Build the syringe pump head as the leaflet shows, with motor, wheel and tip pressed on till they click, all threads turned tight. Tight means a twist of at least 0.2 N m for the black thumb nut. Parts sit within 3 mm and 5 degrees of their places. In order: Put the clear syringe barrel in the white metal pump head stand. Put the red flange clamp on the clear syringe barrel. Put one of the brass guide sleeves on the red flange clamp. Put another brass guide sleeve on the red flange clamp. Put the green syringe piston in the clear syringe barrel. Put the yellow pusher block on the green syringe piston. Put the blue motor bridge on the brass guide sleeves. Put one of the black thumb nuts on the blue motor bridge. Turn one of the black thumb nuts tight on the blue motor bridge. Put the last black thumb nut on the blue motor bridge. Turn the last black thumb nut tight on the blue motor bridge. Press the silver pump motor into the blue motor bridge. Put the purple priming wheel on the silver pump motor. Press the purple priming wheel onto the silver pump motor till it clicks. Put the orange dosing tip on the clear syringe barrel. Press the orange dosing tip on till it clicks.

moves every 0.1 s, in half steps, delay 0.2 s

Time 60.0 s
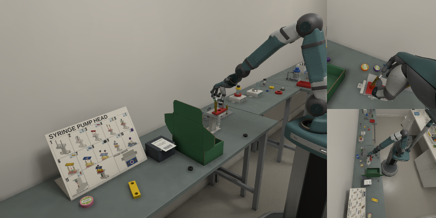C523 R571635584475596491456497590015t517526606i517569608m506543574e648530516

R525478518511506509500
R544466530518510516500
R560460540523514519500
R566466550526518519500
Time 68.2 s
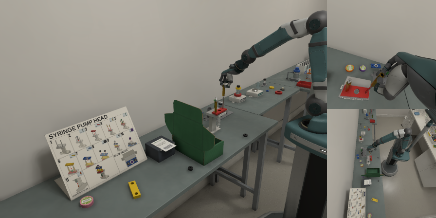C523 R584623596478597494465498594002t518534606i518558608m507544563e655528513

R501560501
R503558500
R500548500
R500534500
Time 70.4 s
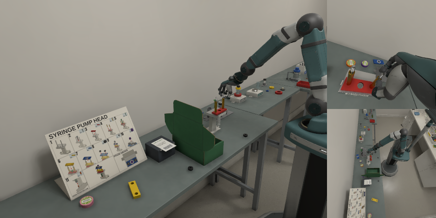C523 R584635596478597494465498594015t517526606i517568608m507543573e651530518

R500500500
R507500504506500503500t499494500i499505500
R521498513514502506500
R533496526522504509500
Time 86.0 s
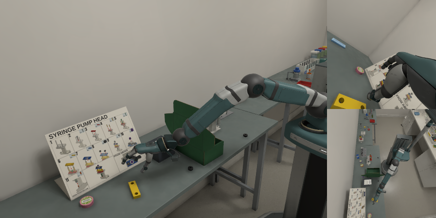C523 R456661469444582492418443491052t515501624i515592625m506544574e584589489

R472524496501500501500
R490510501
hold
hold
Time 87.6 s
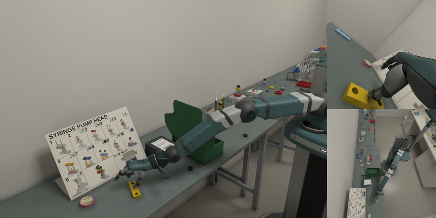C523 R452678468443582493419442490048t515505625i515592625m506544574e581608488

R550504483500496500500
R547504483t500493499
R539506486
R529504490500498497500t501493499
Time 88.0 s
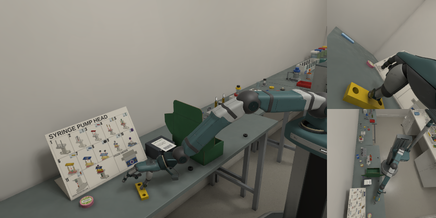C523 R462678465443581491419442488049t515504625i515592625m506544574e582597486

R517500495t501493499
R507490496t501492499
R501480499
R500470500t500499500
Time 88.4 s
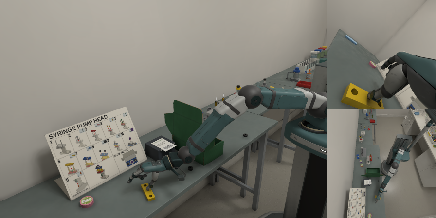C523 R466677463444582491419443487054t515499624i515592625m506544574e583592486

R500476500t500503501
Rt500504501
hold
Rt500502500
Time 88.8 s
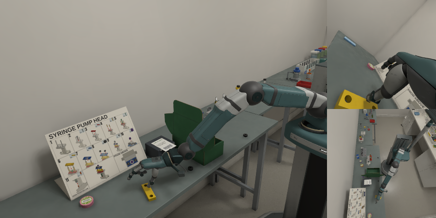C523 R466673463444582491419443487054t515499624i515592625m506544574e584589486

Rt500503500i500496497
R504496499504498493500t500508495i500487484
R508492500510496485500t500511488i501487483
R511488500515494478500t501512483i501491487
R514492500518494472500t500509487i500498496
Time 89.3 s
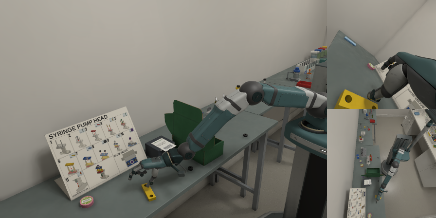C523 R466673463446584492417446485041t516506622i515581616m506544574e585587486

R514496498518492469500t500504493i500499499
R514504498518492469500t499499500i500498499
R513512499518490469500t500501499i500499500
R513520499518490469500t500501499
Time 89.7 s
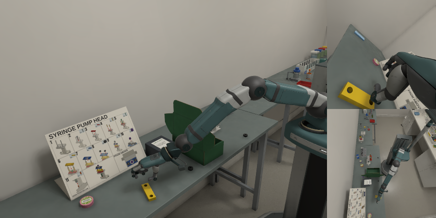C523 R470672464464593501410465475028t516517607i516576608m506544574e586583485

R511526498516488471500i500501500
R511528498515488472500
R509524497512490478500
R507518499509494483500
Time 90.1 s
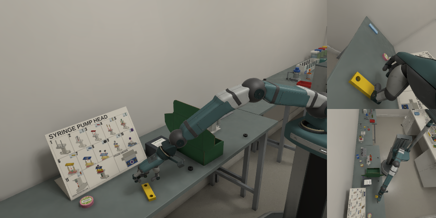C523 R473677464484598511407489465027t516518607i516576608m506544574e584589485

R506510500505496490500
hold
R500502500
hold
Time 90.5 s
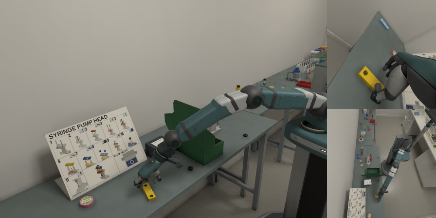C523 R475680464493598516408500460027t516518607i516576607m506544574e583593484

hold
R500514503
R498530504
R496542507
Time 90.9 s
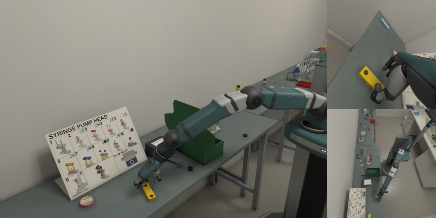C523 R475680464493598516408500460027t516518607i516576607m506544574e583594484

R496542507500502500500
R498538507
R500530506
R498518504
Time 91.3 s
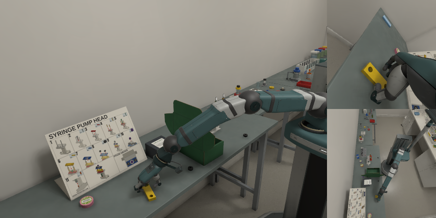C523 R474689465494598516408501461027t516518607i516576607m506544574e582600485

hold
hold
hold
Rt501505500i501495500
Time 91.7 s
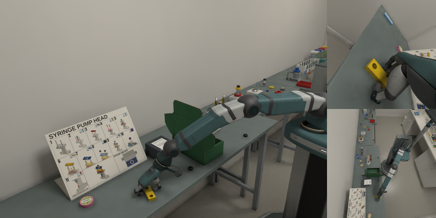C523 R474692466494598517408500461027t516518607i516576607m506544574e582602485

hold
Ri500495500
Rt500502500i500495500
Ri500495501
Rt500498500i501495500
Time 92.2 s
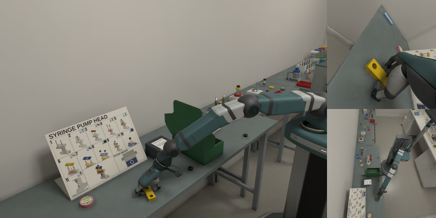C523 R474692466493598517408500461020t517522607i517571607m506544574e582602485

Rt500499500i500499500
Rt500502499i500499499
Rt500506498i500497498m500500497
Rt500505499
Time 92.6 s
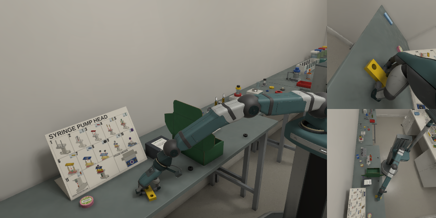C523 R474692466493598516408500461019t517521607i517567608m506544574e582602485

R500500500497504500500t500505499i501494498m500500497
R499498501493510498500m501500497
R499498501487518495500m501500497
R499500501482524495500m500500497
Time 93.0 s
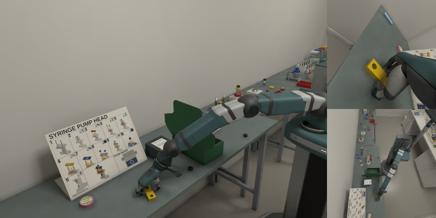C523 R474692466494599515407500463016t517524606i517567607m506544570e582602485

R500500500480528497500m500500497
R500500500480528497500
R501500501480528497500m500500497
R501502501480528497500
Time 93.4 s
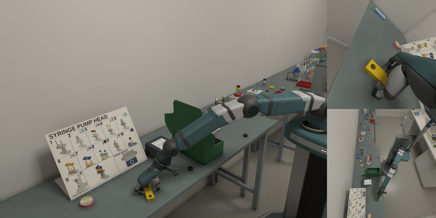C523 R474692465499600503402499480016t517525607i517567608m506544566e581603486

R501500501480526499500
R500500500483524499500m500501498
R500490503489518500500
R500472506
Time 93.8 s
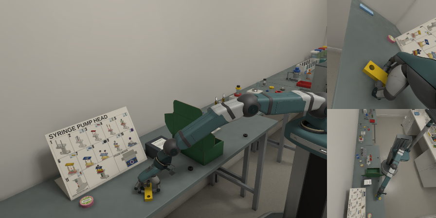C523 R474692465500599489400500499016t517525607i517567608m506544564e582601486

R498450521500502497500
R497436547504502496500
R496432572506504495500
R497432588504508493500
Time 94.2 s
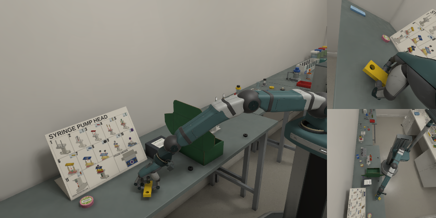C523 R474685468501599486400501505017t517525607i517567608m506545562e582595489

R499436595503510494500
R500438599504510496500
R501442600503510494500
R501444603503512494500
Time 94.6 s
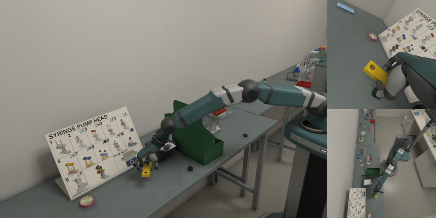C523 R473671486503599489401505511017t517525607i517567608m506545562e584587497

R503444602502512496500
R505446605503510497500
R510446604503510497500
R512448604502512496500
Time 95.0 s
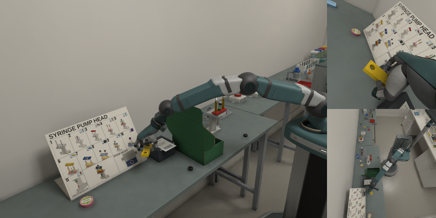C523 R474660507506599490402507519017t517525607i517567608m506545562e585583505

R515450604502512496500
R518450604502512496500
R522450603502512496500
R528450603502512496500
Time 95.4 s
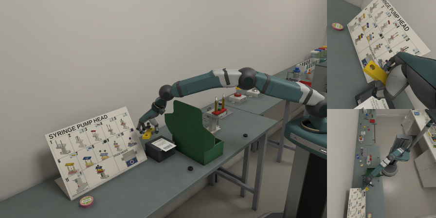C523 R476649528507599491404510527017t517525607i517567608m506545562e587581514

R535454602502512496500
R544454599502512496500
R554456592501512499500
R565456587501512499500
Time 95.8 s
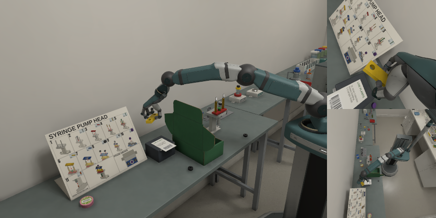C523 R482639549509599491407512536017t517525607i517567608m506545562e591578522

R575460580501512499500
R583464573501512499500
R591468565501512499500
R600468557503512500500
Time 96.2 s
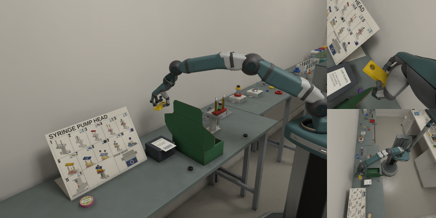C523 R496630567509599491411512544017t517525607i517567608m506545562e601564528

R603472548503512500500
R605476544501512501500
R608480539501514501500
R612482535501514501500
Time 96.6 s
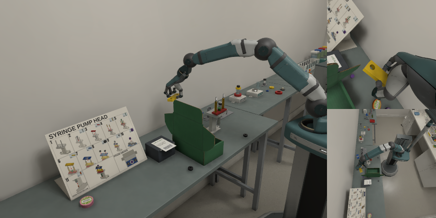C523 R516624578508599492415511552017t517525607i517567608m506545562e615549528

R615484529503512500500
R614486525503512500500
R614490522504514502500
R615492520503516503500
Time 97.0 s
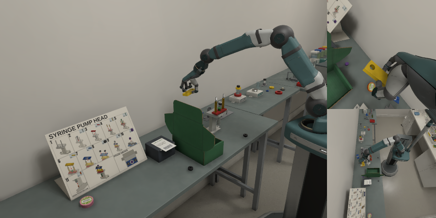C523 R539621585506600493421508560017t517525607i517567608m506545562e631538524

R617496516504516502500
R617502513504516502500
R606510510506514503500
R585516508506512503500
